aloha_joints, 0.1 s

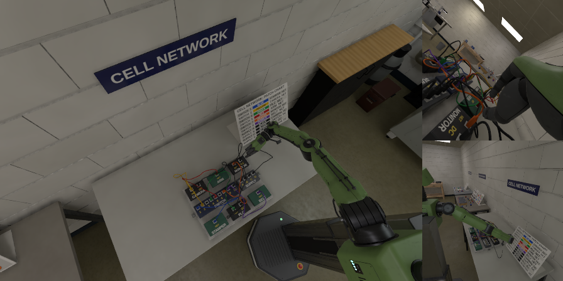R joints -30 60 31 87 40, 233 -598 998, 63 15 -77, 64 47 61, 11, tips 15 28 125, 15 65 125, 6 43 74, -10 40 66. Torso joints 874. Base. Camera 584 -256 2116, -13 -40 -91, -96 27 2
[-0.520, 1.053, 0.535, 1.518, 0.690, 0.11, 0.015, 0.028, 0.125, 0.015, 0.065, 0.125, 0.006, 0.043, 0.074, -0.010, 0.040, 0.066, 0.874, 0.000, 0.000, 0.000]

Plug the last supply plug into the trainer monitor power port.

[-0.508, 1.101, 0.472, 1.678, 0.780, 0.27, 0.015, 0.018, 0.125, 0.015, 0.075, 0.125, 0.006, 0.043, 0.074, -0.010, 0.040, 0.066, 0.874, 0.000, 0.000, 0.000]
